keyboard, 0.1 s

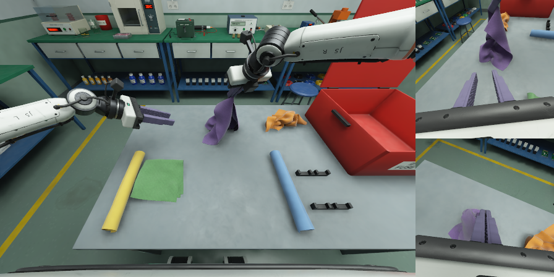R 96 300 511, -20 79 58, 95 2 30, 2. L -158 363 433, 72 56 40, 49 0 -87, 38. Base. Head 0 48. Camera 1299, 0 74 67, 100 0 0

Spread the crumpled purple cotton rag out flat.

R> a2 r14 s7 i1 q3 x2 L> d1 r2 s5 l1
